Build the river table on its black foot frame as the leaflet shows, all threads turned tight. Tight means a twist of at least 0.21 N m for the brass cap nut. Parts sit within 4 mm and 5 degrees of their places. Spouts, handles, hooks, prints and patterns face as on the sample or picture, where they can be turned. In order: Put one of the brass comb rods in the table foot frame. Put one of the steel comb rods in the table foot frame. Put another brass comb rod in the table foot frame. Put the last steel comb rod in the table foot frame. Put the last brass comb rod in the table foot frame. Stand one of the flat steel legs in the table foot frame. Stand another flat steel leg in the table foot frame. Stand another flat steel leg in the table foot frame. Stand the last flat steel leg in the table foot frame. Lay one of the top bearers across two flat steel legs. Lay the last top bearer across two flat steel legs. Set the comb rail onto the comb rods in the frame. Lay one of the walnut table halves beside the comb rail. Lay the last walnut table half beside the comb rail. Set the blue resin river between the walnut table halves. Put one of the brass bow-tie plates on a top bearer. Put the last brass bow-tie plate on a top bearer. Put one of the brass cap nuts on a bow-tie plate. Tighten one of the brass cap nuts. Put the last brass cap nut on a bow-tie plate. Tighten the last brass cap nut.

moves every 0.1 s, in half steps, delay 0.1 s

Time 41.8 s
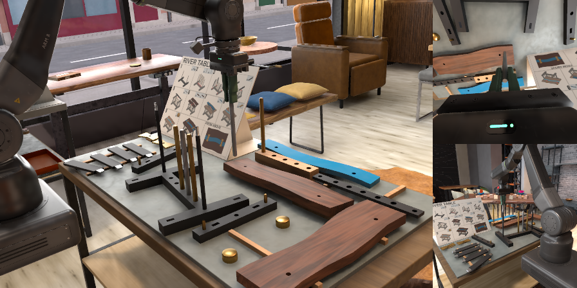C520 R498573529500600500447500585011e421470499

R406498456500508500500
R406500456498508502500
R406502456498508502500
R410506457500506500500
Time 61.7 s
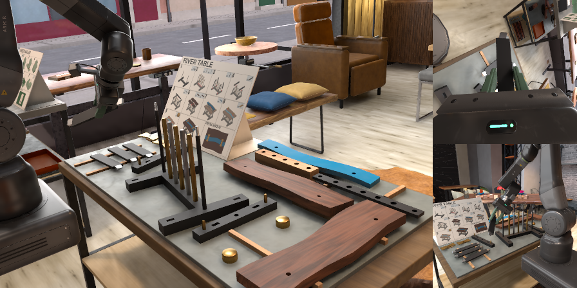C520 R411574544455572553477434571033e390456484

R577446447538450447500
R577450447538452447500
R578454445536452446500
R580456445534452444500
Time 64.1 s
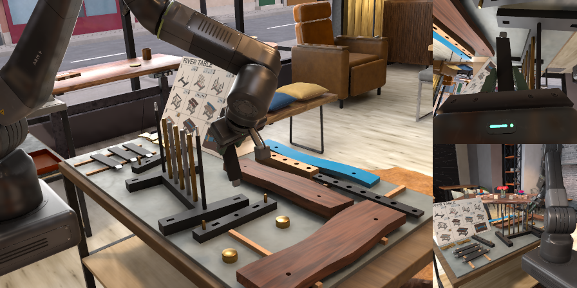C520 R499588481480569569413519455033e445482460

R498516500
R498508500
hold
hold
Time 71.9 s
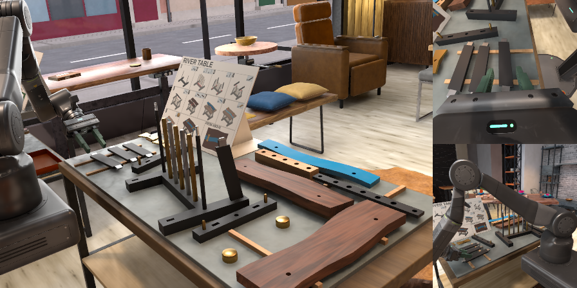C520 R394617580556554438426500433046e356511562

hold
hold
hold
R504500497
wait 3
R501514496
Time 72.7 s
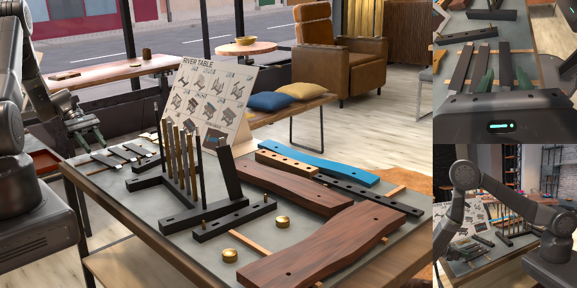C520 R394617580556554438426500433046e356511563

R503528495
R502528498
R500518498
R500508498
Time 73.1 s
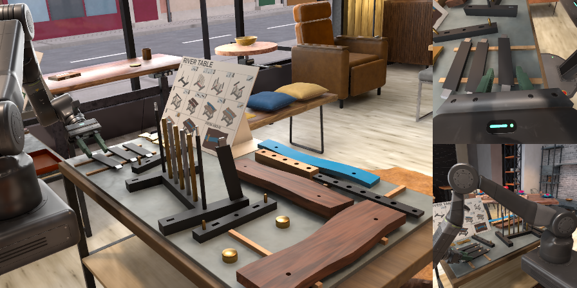C520 R394622579556554438426500433046e356515565

hold
hold
R500500498500500500460
R500500498500500500460
R500498498500500500460
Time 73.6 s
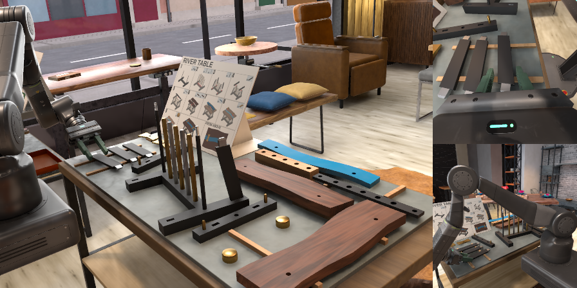C520 R394623579556554438426500433046e356515565

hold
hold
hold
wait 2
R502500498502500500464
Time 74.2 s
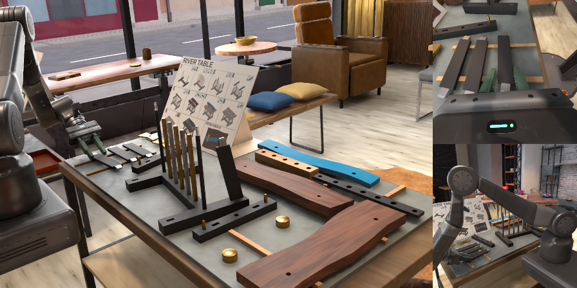C520 R394623579556554438426500433033e356515565

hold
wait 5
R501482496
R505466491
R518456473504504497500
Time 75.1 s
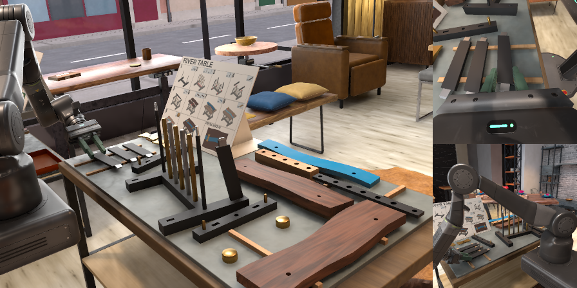C520 R395621579556555438426500433033e356514564

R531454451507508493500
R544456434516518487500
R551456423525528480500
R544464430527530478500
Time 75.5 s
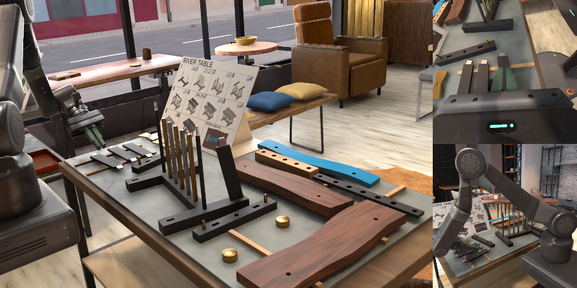C520 R402611568554557438420512442000e361502558

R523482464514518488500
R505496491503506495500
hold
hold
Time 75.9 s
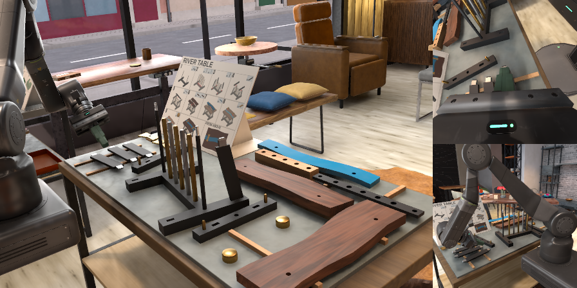C520 R407608561552558437415524453000e366494553

R500498498500500500540
R495490507498498502540
R486484516497494505540
R475492532491488507540
R465508546484482513540
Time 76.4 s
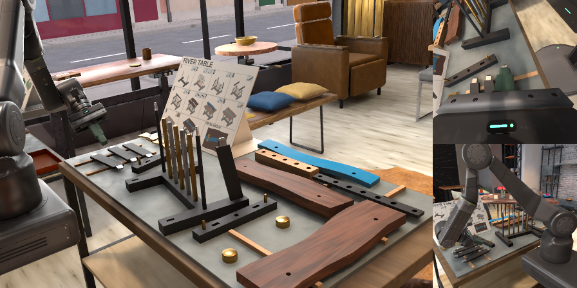C520 R405606564552558438416521449015e363495553

R460524553480476515521
R461532551480476515500
R472534539486482512500
R482532525491488509500
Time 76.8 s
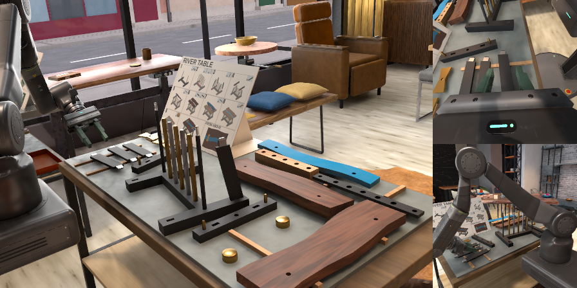C520 R396611576557555439425504434046e357505560

R492526511
R498518502
R500508498
R500502498500500500500
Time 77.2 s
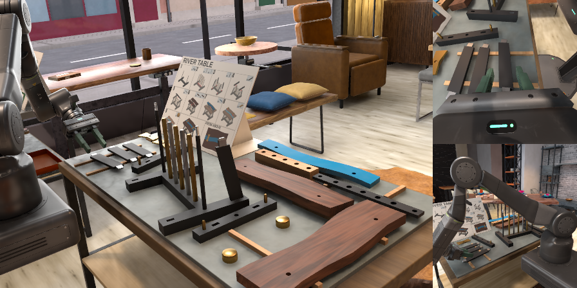C520 R394617578557555439427500432046e356509562

hold
hold
R502514498
R502528498
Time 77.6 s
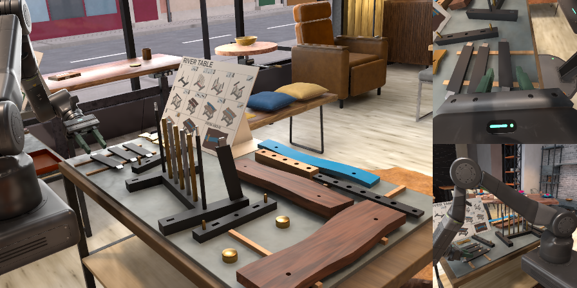C520 R394617578557555439427500431046e356510562

R502528498
R500518498
R500510498
hold
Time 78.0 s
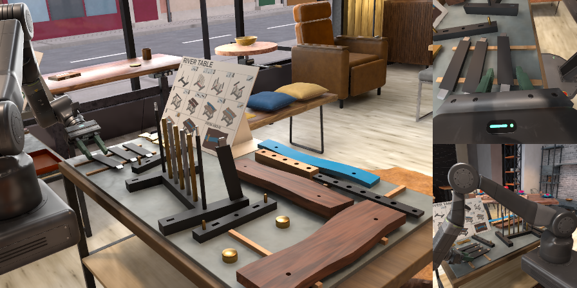C520 R395622578557555439427500432046e355513564

hold
R502498498500500500460
R502498498500500500460
R500498498500500500460
hold
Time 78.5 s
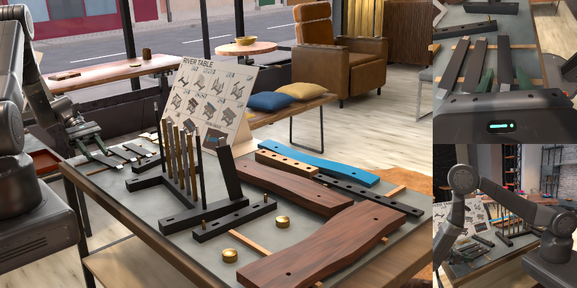C520 R395623578557555439427500432033e355514564

R500498498502500500467
hold
hold
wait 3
R500482498
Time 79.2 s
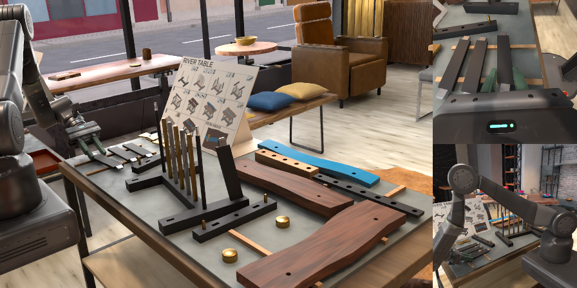C520 R395623578557555439427500431033e355514564

R503464493
R515446477504504497500
R528438457507510491500
R541438439516518485500
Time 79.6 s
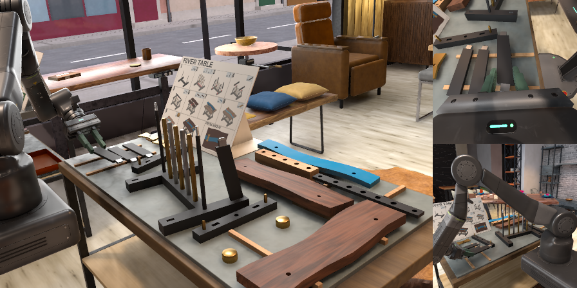C520 R397615575556556440426503433033e357507561

R547444426525528478500
R552450421534540470500
R552456421541548465500
R552462421543554463500
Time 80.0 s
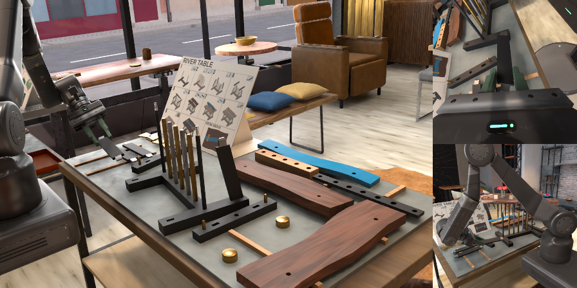C520 R407603559552560439415530457033e365491550

R550464419540556461500
R550466419538558462500
R550468421538558462500
R552468421536560460500
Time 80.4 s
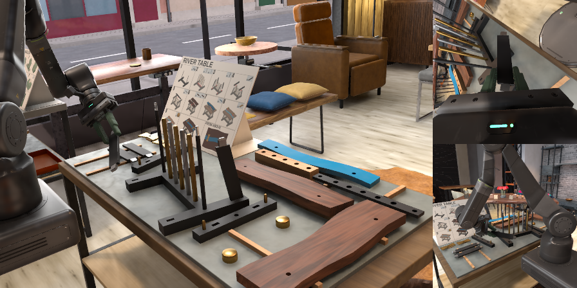C520 R420596540542568439423562516033e378476534

R552468419534562460500
R552470419533562462500
R552472419531562463500
R552472419528564461500
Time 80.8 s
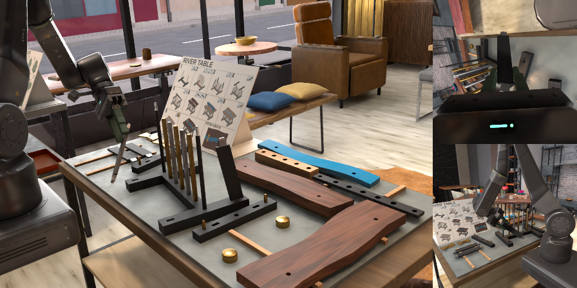C520 R431590524534572440457569558033e385469523

R552472421528564461500
R552472421527564463500
R552474419525566464500
R552476419523568464500
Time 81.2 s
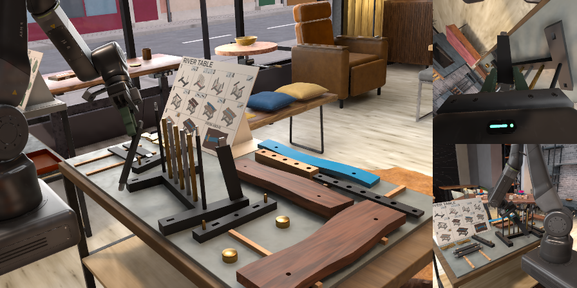C520 R444584504524578442518555581033e394462504

R552476419521568464500
R554478419517568465500
R556482418515566467500
R558486416512558472500
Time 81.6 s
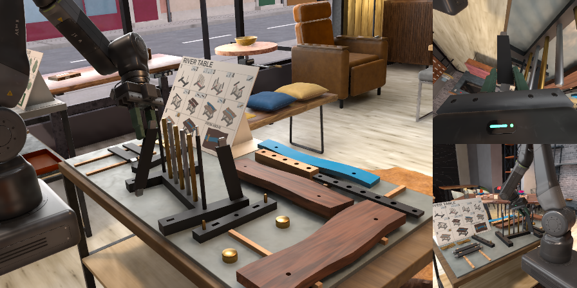C520 R455580486514581443570532564033e399460493

R556490418508546476500
R550502429506530485500
R542512443503516491500
R527520465499508496500
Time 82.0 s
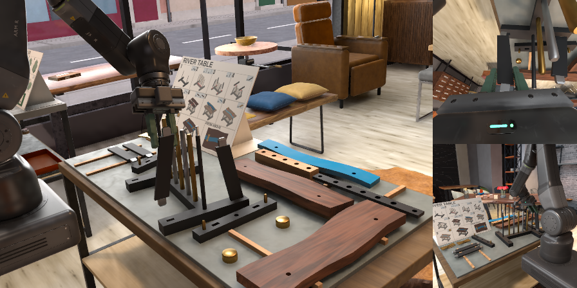C520 R465580471510583445586520546033e404460488

R512522486
R504518497
R500510500
hold
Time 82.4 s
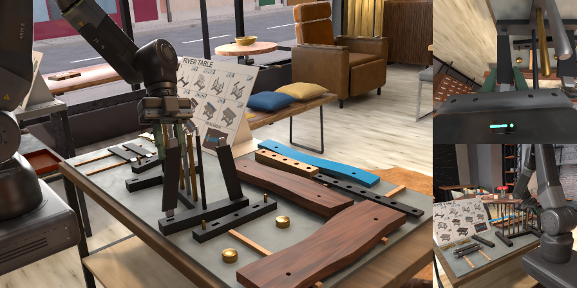C520 R468585468510582444588519544033e410462488

hold
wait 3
R496498503
hold
hold
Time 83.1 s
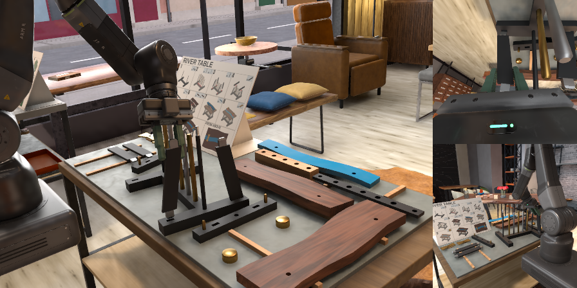C520 R468585468510582444588519544033e411463488

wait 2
R498500498
R498504498
R498508498
R498508500
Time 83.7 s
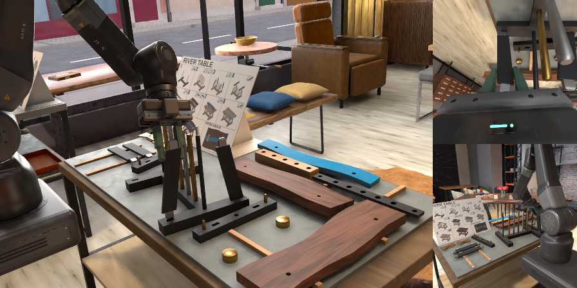C520 R468586468510582444588519544033e412463489

R498508500
R498508500
R498508500
R498508500
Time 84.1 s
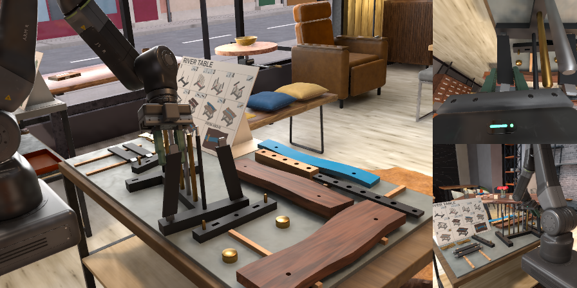C520 R468589468510582444588519544033e413464490

R498508500
R498508500
R498508500
hold
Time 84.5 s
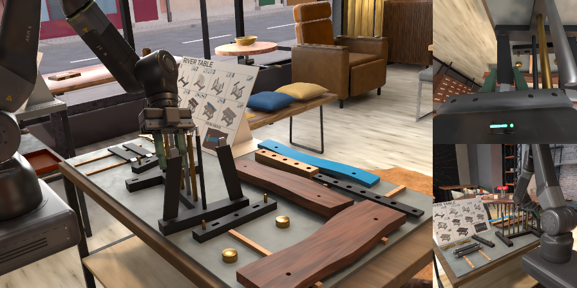C520 R468591468510582444588519544033e416465491

hold
R498502500500500500510
hold
hold
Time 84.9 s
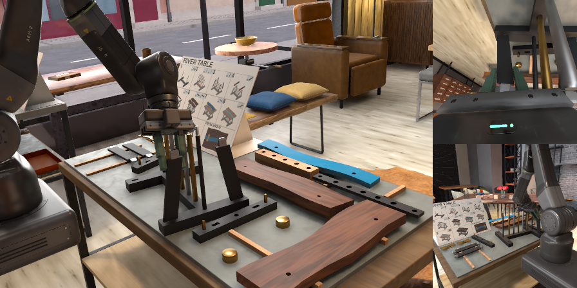C520 R468591468510582444588519544034e416465491

hold
hold
hold
hold
